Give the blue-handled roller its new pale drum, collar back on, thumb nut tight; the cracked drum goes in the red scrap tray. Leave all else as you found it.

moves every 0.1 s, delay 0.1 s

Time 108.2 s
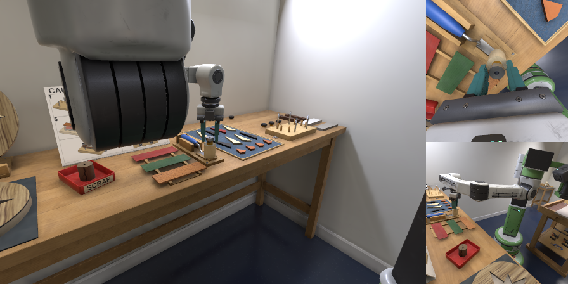C520 R498571444500600500600500507038e432509394

R500500499500445500500
R501499499500445500500
R500500500500445500500e500500500
R500500500500445500500
R500499500500445500500e500499500
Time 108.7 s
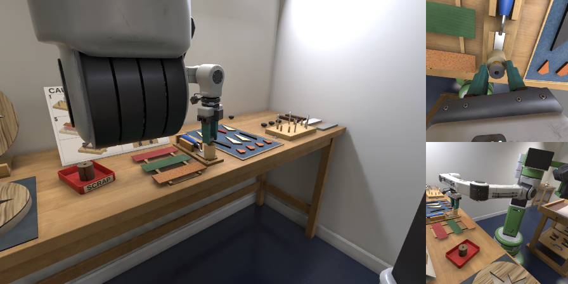C520 R498571444500600500546500589038e432509394

R500500500500445500500
R500499500500445500500e500500500
R500500500500445500500
R500500500500445500500
R501500500500445500500e500498500
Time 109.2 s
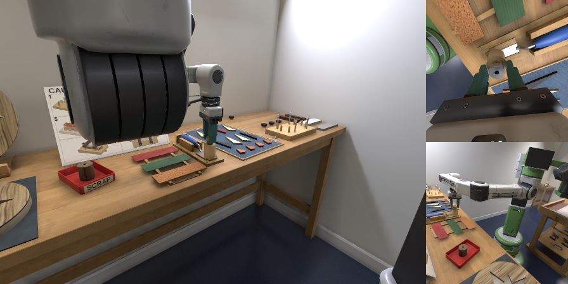C520 R498571444500600500449500586038e432509394

R500500500500445500500
R500499500500445500500e500499500
R500500500500445500500
R500500500500445500500
R500500500500445500500
